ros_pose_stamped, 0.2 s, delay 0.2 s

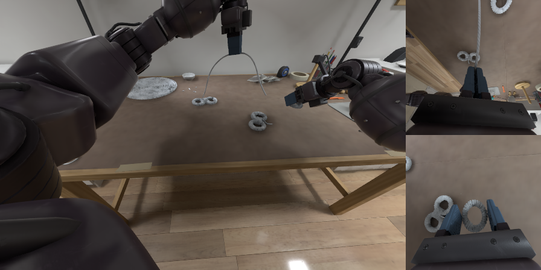R 948 104 853, 37 58 -73, 83 -56 -2, 52. L 827 323 1004, 3 -19 -98, 96 26 -2, 3. Camera 361 55 1098, 56 49 -67, 66 -75 0
right_pose: {position: {x: 0.9479, y: 0.1035, z: 0.8525}, orientation: {x: -0.823, y: -0.434, z: -0.319, w: 0.183}}
right_gripper: {position: 0.0520}
left_pose: {position: {x: 0.8269, y: 0.3231, z: 1.0042}, orientation: {x: 0.603, y: 0.792, z: -0.066, w: 0.070}}
left_gripper: {position: 0.0032}

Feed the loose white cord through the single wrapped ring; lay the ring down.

right_pose: {position: {x: 0.9401, y: 0.0880, z: 0.8631}, orientation: {x: -0.751, y: -0.532, z: -0.312, w: 0.234}}
right_gripper: {position: 0.0489}
left_pose: {position: {x: 0.8851, y: 0.2752, z: 1.0180}, orientation: {x: 0.647, y: 0.754, z: -0.079, w: 0.087}}
left_gripper: {position: 0.0000}
